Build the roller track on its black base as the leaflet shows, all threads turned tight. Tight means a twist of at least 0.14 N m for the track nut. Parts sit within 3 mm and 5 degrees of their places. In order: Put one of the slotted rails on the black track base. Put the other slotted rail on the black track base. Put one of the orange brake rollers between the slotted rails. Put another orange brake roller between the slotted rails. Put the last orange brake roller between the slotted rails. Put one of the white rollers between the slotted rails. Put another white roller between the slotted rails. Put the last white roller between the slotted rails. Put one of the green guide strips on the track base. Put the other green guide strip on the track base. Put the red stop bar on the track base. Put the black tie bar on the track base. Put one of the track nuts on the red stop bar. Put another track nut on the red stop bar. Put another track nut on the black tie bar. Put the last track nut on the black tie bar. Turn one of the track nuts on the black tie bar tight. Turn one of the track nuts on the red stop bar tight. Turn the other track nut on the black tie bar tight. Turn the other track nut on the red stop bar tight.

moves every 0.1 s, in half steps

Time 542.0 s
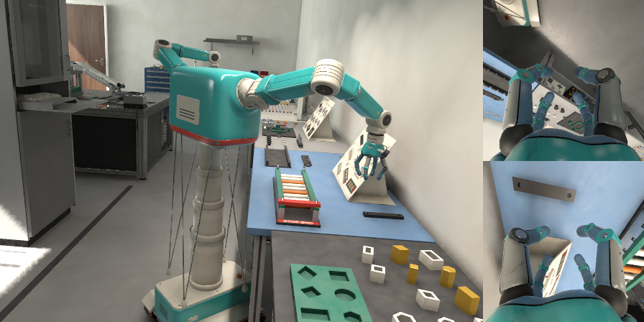C516 R629607596499600500421499561057t500465623i535500623m500535623r465500623e573518569 L463565818500600500401500513048t500531623i531500623m500469623r469500623e395506793

R541572448499516498500 L497498500
R541570451500516500500 L497498500
R539562454502516499500
R528548464500512497500
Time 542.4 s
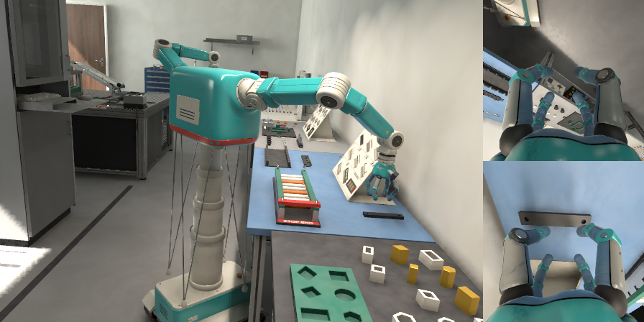C516 R638622585499600501429499571057t500465623i535500623m500535623r465500623e580528572 L463565818500600500401500513048t500531623i531500623m500469623r469500623e395505793

R518532474499508498500
R508514487
R502502496
hold
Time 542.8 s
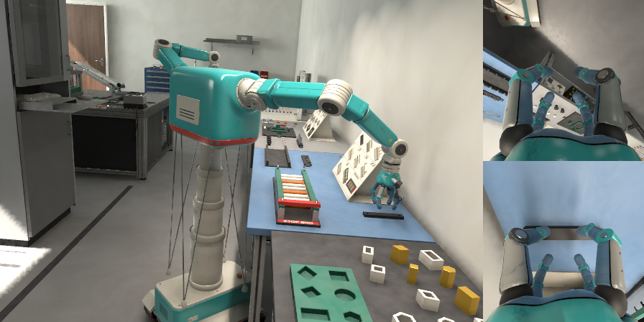C516 R641627582500600500432499573057t500465623i535500623m500535623r465500623e582533574 L463565818500600500401500513048t500531623i531500623m500469623r469500623e395505793

hold
R502518499
R502538499
R502546499e513528515
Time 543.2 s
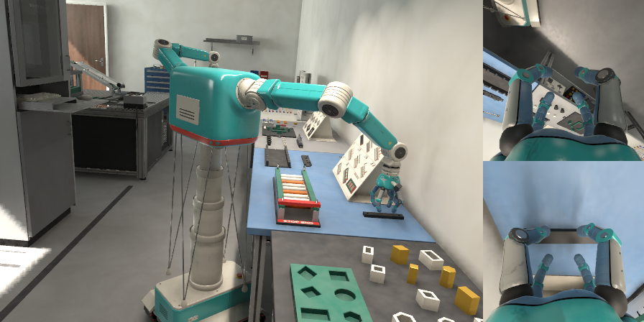C516 R641631581500600500432500573057t500465623i535500623m500535623r465500623e583536575 L463565818500600500401500513048t500531623i531500623m500469623r469500623e395505793

R500538497
R500520500
R497508500
R500498500
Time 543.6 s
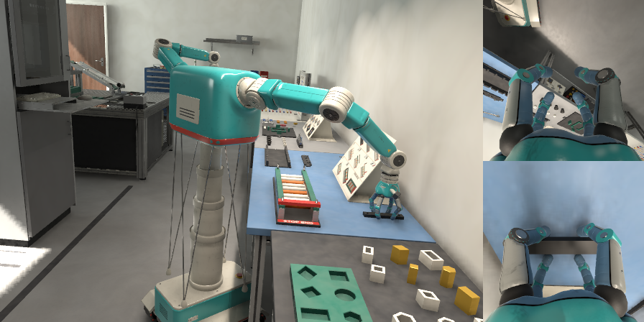C516 R641636581500600500432500573057t500465623i535500623m500535623r465500623e584539576 L463565818500600500401500513048t500531623i531500623m500469623r469500623e395505793

Rt500504500i496500500m500496500r504500500
Rt500512500i489500500m500488500r511500500
Rt500509498i487500497m500487497r513500497
Rt500502500i498500500m500498500r502500500
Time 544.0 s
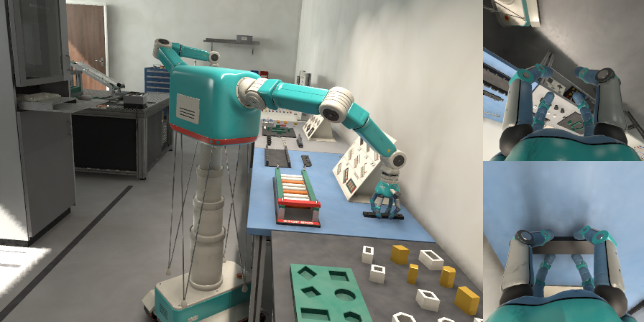C516 R641636581500600500432500573040t500474623i527500623m500527623r473500623e584539576 L463565818500600500401500513048t500531623i531500623m500469623r469500623e395505793

Rt500502499i497500499m500497499r503500499
Rt500514495i482500493m500481493r518500493
Rt500525487i466500480m500466480r534500480
Rt500529482i461500472m500460471r539500472
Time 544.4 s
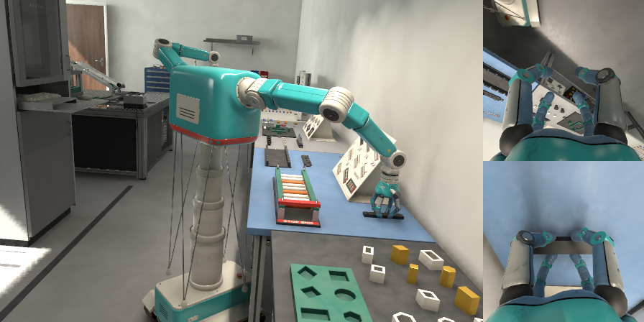C516 R641636581500600500432500573034t500476622i524500622m500524622r476500622e584539576 L463565818500600500401500513048t500531623i531500623m500469623r469500623e395504793

Rt500526485i464500476m500464475r536500476
Rt500523487i466500478m500466477r534500478
Rt500522488i467500480m500467479r533500480
Rt500522489i468500481m500468480r532500481
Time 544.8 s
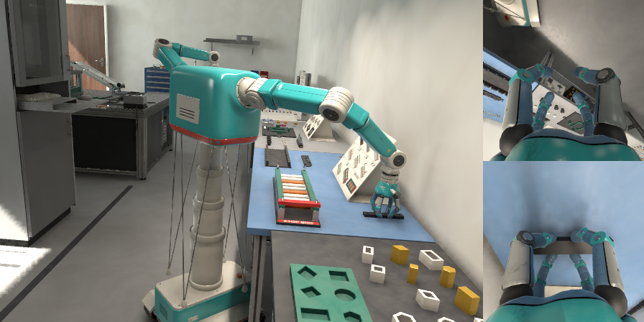C516 R641636581500600500432500573033t500477621i524500622m500524622r476500622e584539576 L463565818500600500401500513048t500531623i531500623m500469623r469500623e395504793

Rt500521489i469500481r531500481
R499494498i470500482m500469481r530500482
R500482500t500520490i470500483m500470482
R500466500
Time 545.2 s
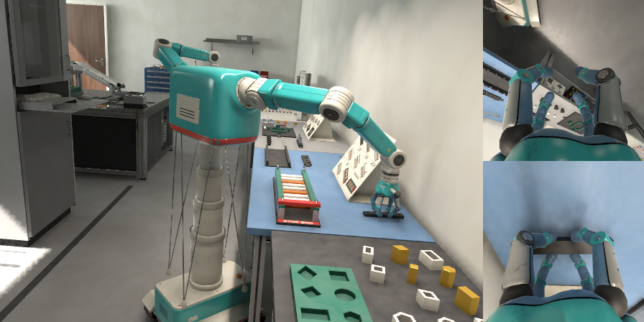C516 R641635581500600500432500573033t500477621i524500622m500524622r476500622e584538576 L463565818500600500401500513048t500531623i531500623m500469623r469500623e395504793

R500450500
R500440500
R499448498r529500483
R499462498
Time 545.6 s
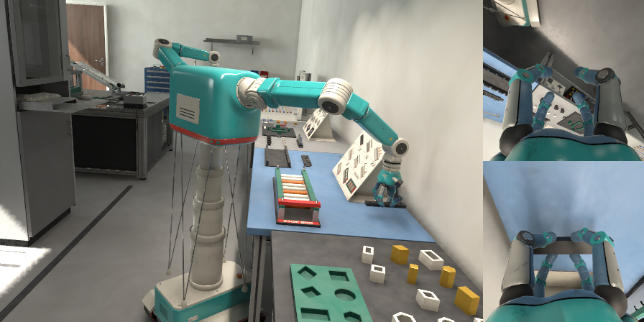C516 R641625581500600500432500573033t500477621i524500622m500524622r476500622e582531574 L463565818500600500401500513048t500531623i531500623m500469623r469500623e395504793

R500480500
R500492500
Ri471500484m500470483
hold
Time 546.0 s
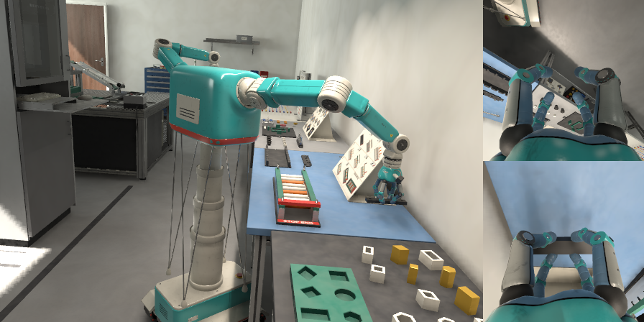C516 R641622581500600500432500573033t500477621i524500622m500524622r476500622e581530573 L463565818500600500401500513048t500531623i531500623m500469623r469500623e395505793

Rt500519491
B494500505
B483500512
R495494496 B471499524
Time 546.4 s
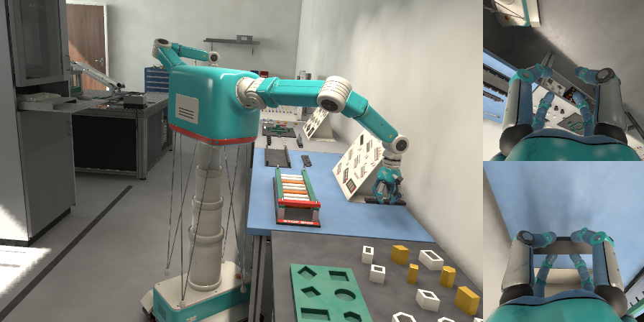C516 R639623580499600500431500573034t500477622i524500622m500524622r476500622e579530572 L461565817500600499401500513048t500531623i531500623m500469623r469500623e392505791

R495494496 L490494493 B460499535
R497496500m500471483r528501484 L491496494 B451499542
B443499550
R500496503 B437499556
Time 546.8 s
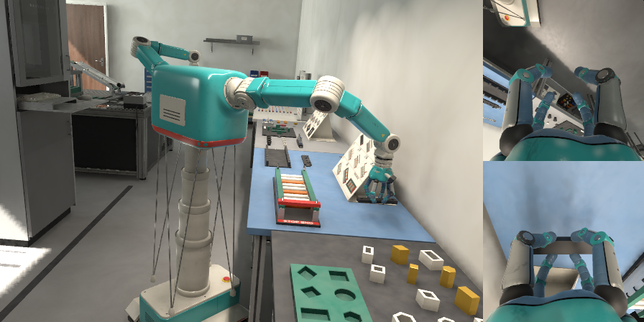C516 R632622582500600500425500566034t500477622i524500622m500524622r476500622e573530568 L432565801500600500400500504048t500531623i531500623m500469623r469500623e367504769

B435499559
Ri472501484 B435499562
B437499565
L498498501 B442499562
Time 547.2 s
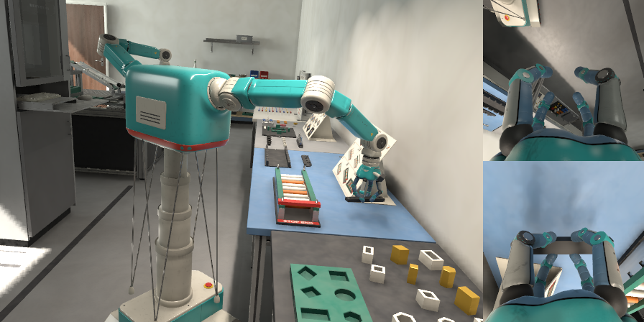C516 R621622583500600500418500557034t500477622i524500622m500524622r476500622e564530562 L397565777500600500400500492048t500531623i531500623m500469623r469500623e336504737

B450499558
B458499552
L504500505 B468499542
B480499531
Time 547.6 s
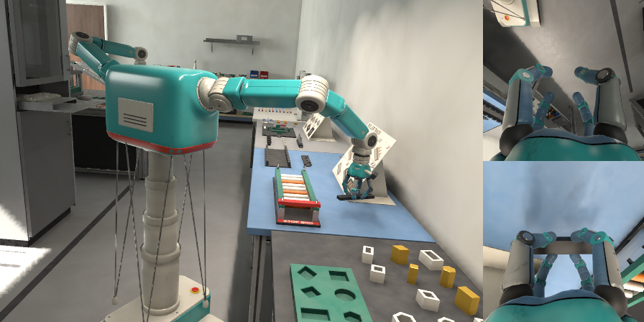C516 R615622587500600500413500549034t500477622i524500622m500524622r476500622e560530561 L372565758501600500402501482048t500531623i531500623m500469623r469500623e316504713

R502500499 L504498502
L504500505
R502498499 L505500504
R499498496
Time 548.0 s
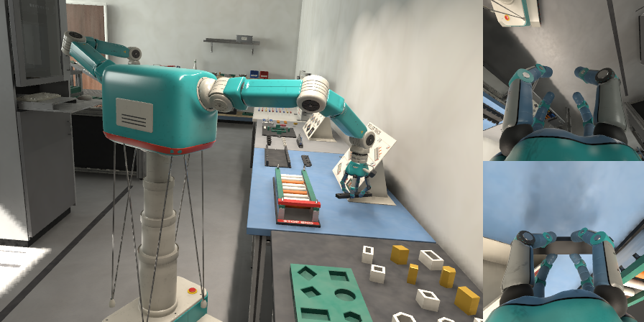C516 R615622593500600500411500545034t500477622i524500622m500524622r476500622e561530564 L367565755500600499402500479048t500531623i531500623m500469623r469500623e311504707

hold
hold
hold
hold
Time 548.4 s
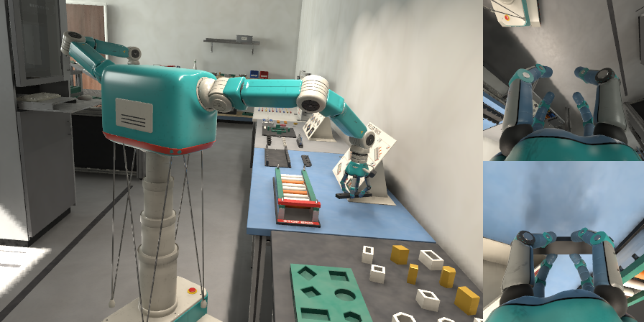C516 R615622592500600500411500545034t500477622i524500622m500524622r476500622e561530564 L367565755500600500402500479048t500531623i531500623m500469623r469500623e311504707

hold
R490484510500502500500 B500500500
R482472526500504500500
R465470550500508500500
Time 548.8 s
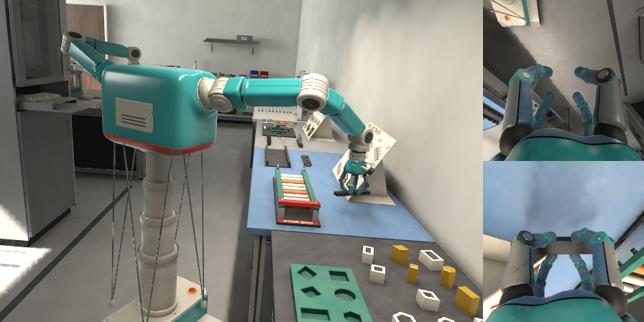C516 R613620595500600500412500547034t500477622i524500622m500524622r476500622e561528564 L367565754500600500402500479048t500531623i531500623m500469623r469500623e311504707

R450474571500512500500
R441478582500514500500
R440478584500514500500
R439476586502514499500
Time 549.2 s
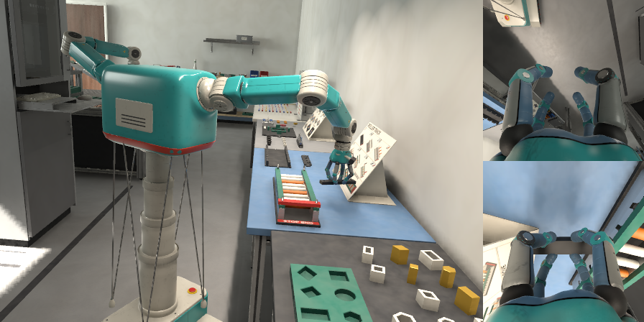C516 R601615611500600500416500555034t500477622i524500622m500524622r476500622e561525565 L367565754500600500402500479048t500531623i531500623m500469623r469500623e311504707

R438476588502514499500i472501485r528501485
R436478586501514502500
R436478586501514502500
R438476585500514500500
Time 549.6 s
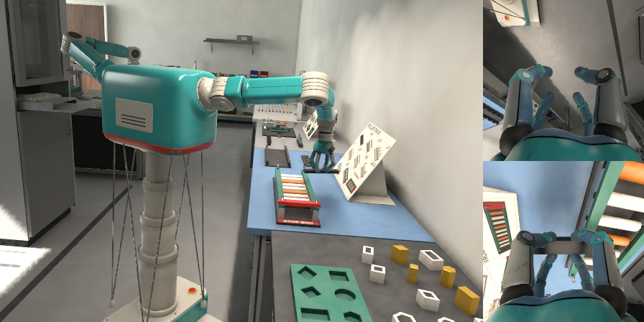C516 R588611630500600500422500563034t500477622i524500622m500524622r476500622e563527570 L367565754500600500402500479048t500531623i531500623m500469623r469500623e311504707

R438476585500514500500e515508548
R438478585501514502500
R438478585501514502500
R439480582500514500500t500518492i473501485m500472484r527501485
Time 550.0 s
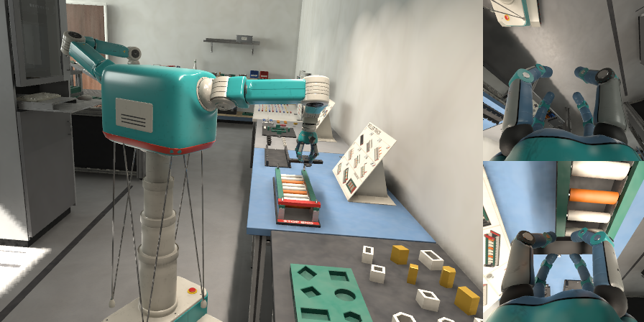C516 R574607648499600500429499571034t500477622i524500622m500524622r476500622e566530581 L367565754500600500402500479048t500531623i531500623m500469623r469500623e311504707

R443484578500512500500i473501485r527501485
R456504559500510500500i473501485r527501485
R471522538i473501485r527501485
R486534518501504502500i473501485r527501485
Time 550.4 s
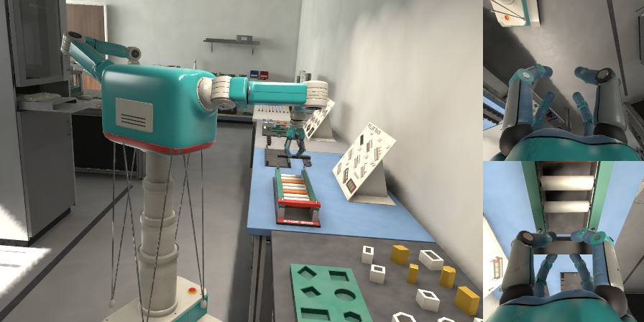C516 R565608662500600500434500575034t500477622i524500622m500524622r476500622e568534593 L366565755500600500402500479048t500531623i531500623m500469623r469500623e311504707

R495534506i474501486m500473485r526501486
R497520500t500517492i474501486r526501486
Ri474501486r526501486
Ri474501486r526501486
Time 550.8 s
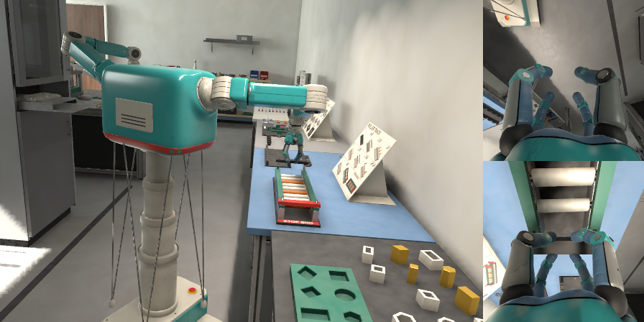C516 R564613662499600500435499576034t500476622i524500622m500524622r476500622e568537594 L367565754500600500402500479048t500531623i531500623m500469623r469500623e311504707

Ri474501486r526501486
Ri474501486r526501486
Ri474501487r526501486
R499498498500498500500i474501487r526501486
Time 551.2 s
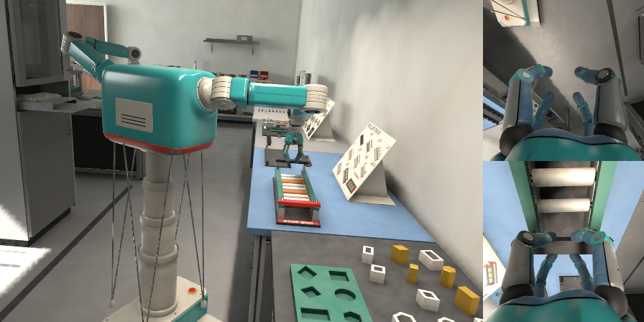C516 R564613662499600500435499576034t500476622i524500622m500524622r476500622e568537594 L367565754500600500402500479048t500531623i531500623m500469623r469500623e311504707

R498502497500496500500i474501486r526501486
R496504495500496500500i474501486r526501486
R496506495i474501486r526501486
R498506497500498500500i474501486r526501486
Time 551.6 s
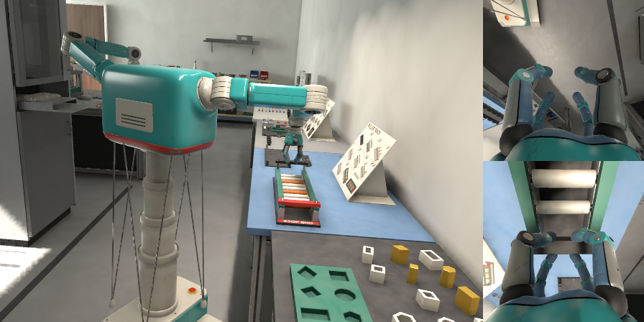C516 R564614662499600500433499575034t500476622i524500622m500524622r476500622e568537594 L367565754500600500402500479048t500531623i531500623m500469623r469500623e311504707

R499506498i474501486r526501486
R499506498i474502486r526502486
R499506498i474502486r526502486
R499506498i474502486r526502486
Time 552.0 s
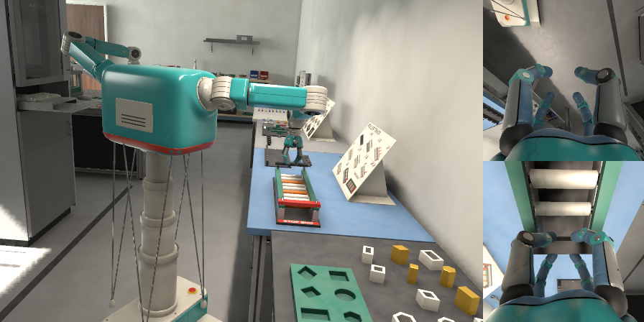C516 R564616662499600500433499574034t500476622i524500622m500524622r476500622e568538594 L367565754500600500402500479048t500531623i531500623m500469623r469500623e311504707

Ri474502486r526502486
Ri474502487r526502487
Ri474502487r525502487
Ri475502486r525502486
R500498500i475502487m500474485r525502486
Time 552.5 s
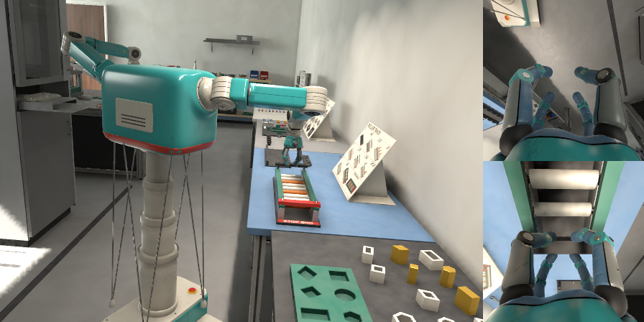C516 R564616662499600500433499574034t500476622i524500622m500524622r476500622e568539594 L367565754500600500402500479048t500531623i531500623m500469623r469500623e311504707

R500502500501502502500i475502487r525502487
R499508498i475502487r525502487
R499508498i475502487r525502487
R499508498i475502487r525502487
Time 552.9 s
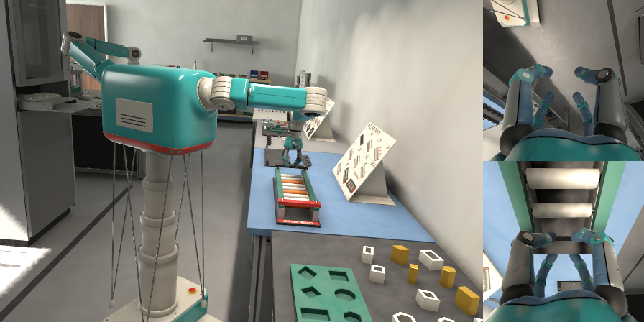C516 R564618662498600500434498575034t500476622i524500622m500524622r476500622e568540594 L367565754500600500402500479048t500531623i531500623m500469623r469500623e311504707

R500508500i475502487r525502487
R499508498i475502487r525502487
R499506498i475502487r525502487
R499504498i475502487r525502487
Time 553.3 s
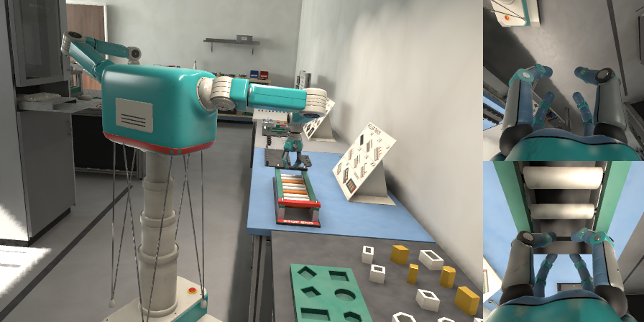C516 R564620662498600500434498575034t500476622i524500622m500524622r476500622e568541594 L367565754500600500402500479048t500531623i531500623m500469623r469500623e311504707

Ri475502487r525502487
Ri475502487r525502487
Ri475502487r525502487
Ri475502487r525502487
R500498500t500509497i486501495m500486494r514501495
R500500500t500501500i499500500m500499500r501500500
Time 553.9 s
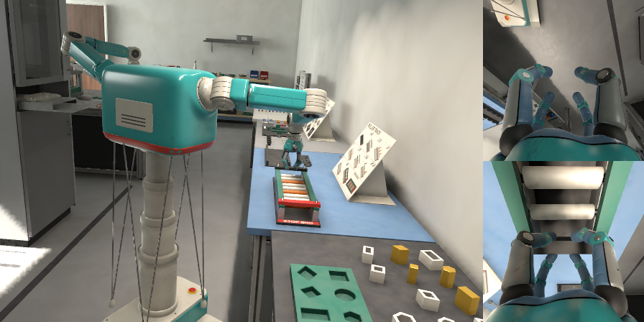C516 R564621662498600500434499575034t500476622i524500622m500524622r476500622e568541595 L367565754500600500402500479048t500531623i531500623m500469623r469500623e311504707

R499500498t500499500i501500500m500501500r499500500
Rt500498500i502500500m500502500r498500500
Rt500497500i503500500m500503500r497500500
Rt500497500
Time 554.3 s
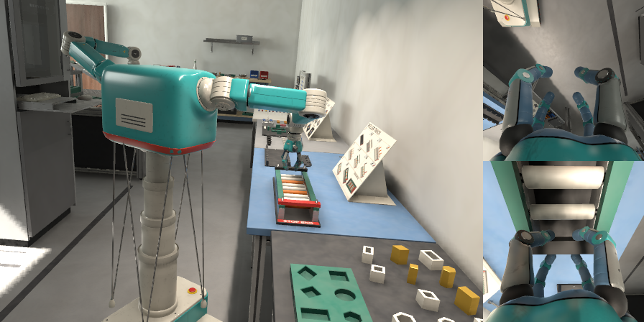C516 R564621662498600500434498575041t500473623i527500623m500527623r473500623e568541595 L367565754500600500402500479048t500531623i531500623m500469623r469500623e311504707

Ri503500500m500502500
Ri501500500
Ri501500500m500501500r499500500 Lt500503501i504500501m500498501r496500501
Rt500498500i501500500m500502500r498500500 Lt500512503i515500502m500488503r484500503
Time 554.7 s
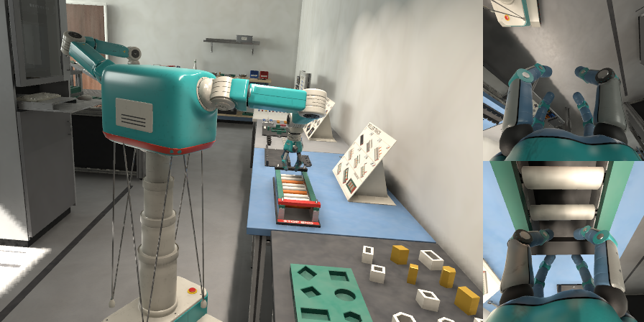C516 R564621661498600500434498575044t500471623i529500623m500529623r471500623e568541595 L367565754500600500402500479051t500533624i533500624m500468624r467500624e311504707

Ri502500500m500502500r498500500 Lt500525503i539500500m500473503r461500500
Rm500502500r498500500 Lt500534500i550500492m500465500r451500492
Rt500499500 Lt500526498i545500486m500470497r458500487
Lt500517496i529500485r471500485
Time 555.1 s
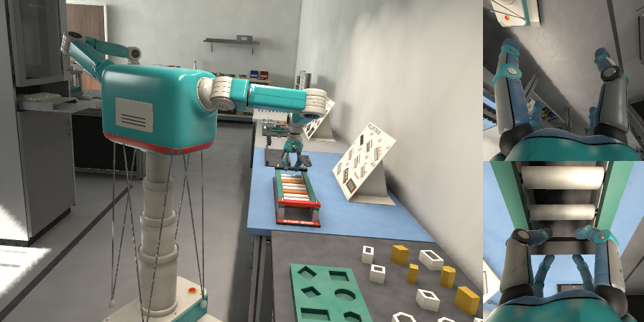C516 R564621662498600500434498575048t500469623i531500623m500531623r469500623e568541595 L367565754500600500402500479122t500567625i585500617m500432625r416500617e311504707

Li515500490
Li508500494r491500493
Lm500499499
R500488500 Lt500490500m500508499
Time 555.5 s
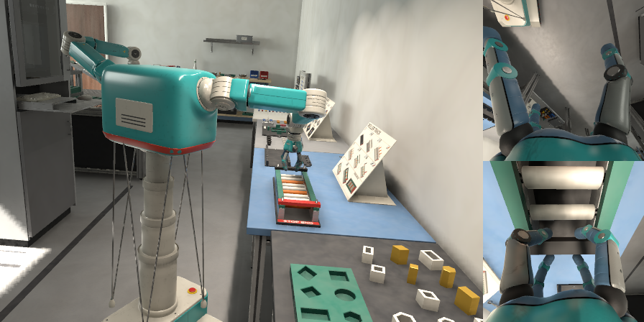C516 R564621661498600500434498575048t500469623i531500623m500531623r469500623e568541595 L367565754500600500402500479126t500572623i595500610m500428624r405500609e311504707

R499470498 Lt500487500m500512499
R501448487 Lt500488500m500511499
R503432470500504500500 Lt500492500m500511500
R504422455500508500500 Lt500494500m500512500
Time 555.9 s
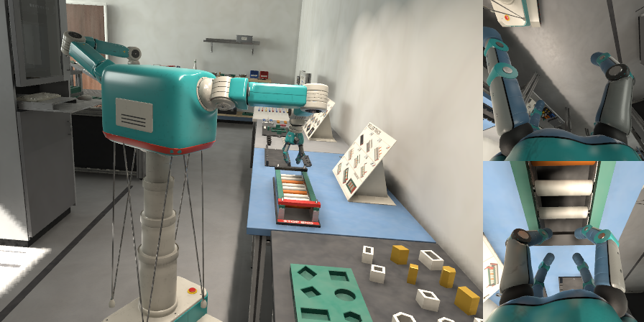C516 R564610658498600501435498576048t500469623i531500623m500531623r469500623e568536590 L367565755500600500402500479100t500557623i595500610m500443623r404500609e311504707

R505422442500508500500 Lt500495500m500512500
R506422436500508500500 Lt500495500m500512500
R507422435500510500500 Lt500494500m500512496
R506422436498510501500 Lt500493500m500512493
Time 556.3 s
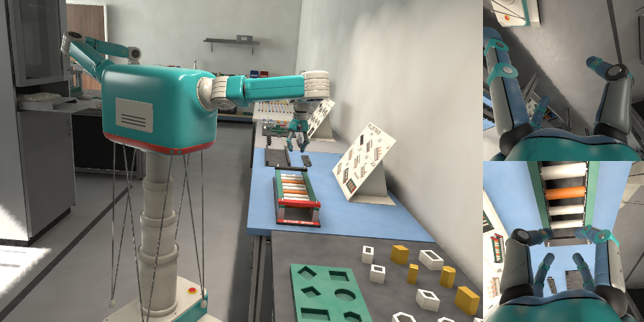C516 R565593644499600501441498580048t500469623i531500623m500531623r469500623e564524576 L367565754500600500402500479077t500550623i595500610m500459621r404500609e311504708

R504422435498508501500 Lt500492500m500513489
R504422435498508501500 Lt500492498m500512492
R507422435497510500500 Lt500492495m500511495
R506424436497510500500 Lt500490492m500510498
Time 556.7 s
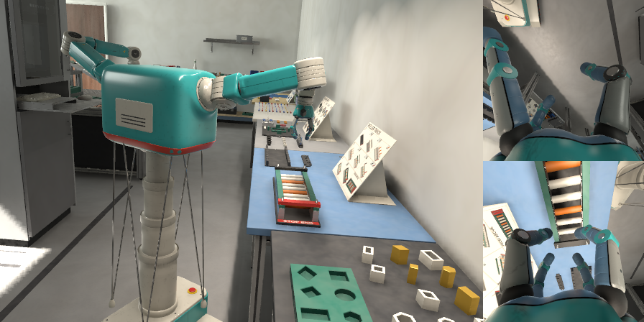C516 R567577630499600500446500584048t500469623i531500623m500531623r469500623e557514562 L366565754500600500402500479052t500539620i595500610m500473612r404500609e311504708

R506428441499508498500 Lt500488490m500506499
R503438450500506500500 Lt500489493m500506500
R503454463500506500500 Lt500492496m500505500
R502472479 Lt500494499
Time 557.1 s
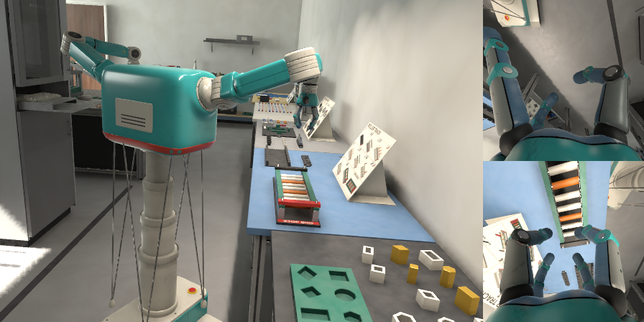C516 R567566621499600500450500587048t500469623i531500623m500531623r469500623e549508553 L366565754500600500402500479032t500526612i595500610m500480612r404500609e311504708

R501488492 Lt500495499
Lt500495500
Lt500497499m500502499
Lt500496498i500500499m500507496r502500502
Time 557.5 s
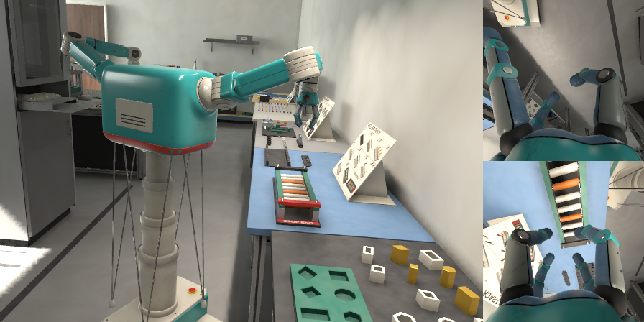C516 R567565621499600500450500587048t500469623i531500623m500531623r469500623e548508552 L367565754500600500402500479025t500521611i595500610m500482611r404500609e311504707

Lt500500499i501500499m500501500r499500500
Lt500497499i501500499m500505498r502500502
Lt500498502m500496502r499500499 B500500497
R499498498 Lt500498501i503500497 B501500491
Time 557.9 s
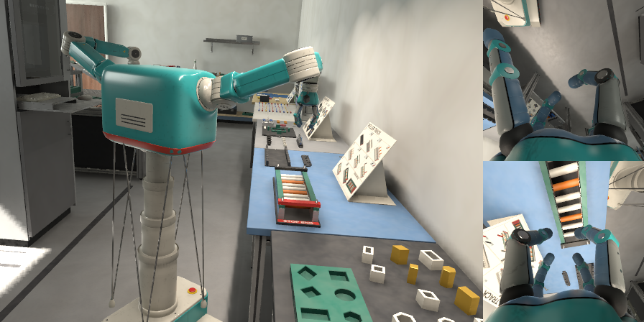C516 R567565620499600500451500587048t500469623i531500623m500531623r469500623e548508552 L367565755500600500402500479020t500518611i593500611m500485610r406500610e311504708

B502500483
B503500475
Li502500498 B504499469
L503498500 B505498463
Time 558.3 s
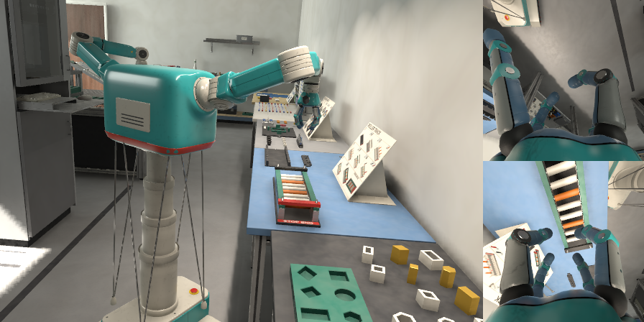C516 R567565611499600500457500590048t500469623i531500623m500531623r469500623e543508545 L377565760500600500401500486023t500518611i593500612m500482611r406500610e317504716

R502498499 Li502500498 B505498458
Li502500498 B506497453
Li502500498 B507496447
Li502500498 B508495443
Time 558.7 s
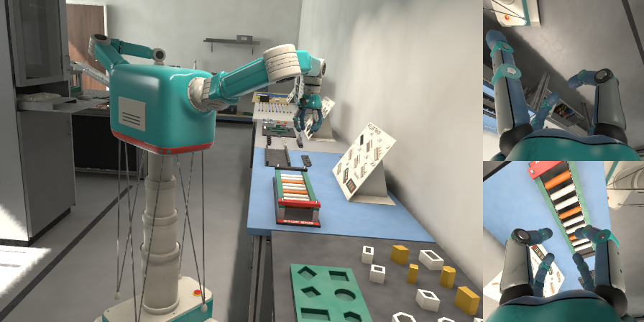C516 R564565593499600500471500596048t500469623i531500623m500531623r469500623e532508532 L399565769500600500400500501023t500518611i591500613m500482611r406500610e332505733

L503498500i502500498 B508494439
B508493436
R497498500500502500500 L500498500 B509492435
R499498498 Li504500497 B510490433
